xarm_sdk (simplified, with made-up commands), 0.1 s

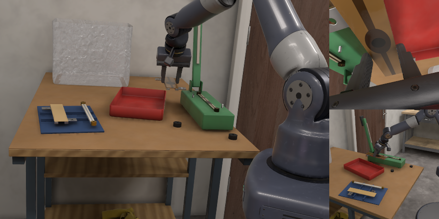R 530 -423 125, 19 -43 -88, 91 41 0, 40. Base. Camera 93 932 402, 30 -92 -26, -94 -33 8
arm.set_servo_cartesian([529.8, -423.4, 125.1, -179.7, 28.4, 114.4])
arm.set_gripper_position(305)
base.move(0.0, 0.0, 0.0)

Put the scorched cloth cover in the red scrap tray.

arm.set_servo_cartesian([588.5, -415.4, 125.2, -179.7, 28.3, 112.0])
arm.set_gripper_position(244)
base.move(-0.1, 0.0, 0.0)
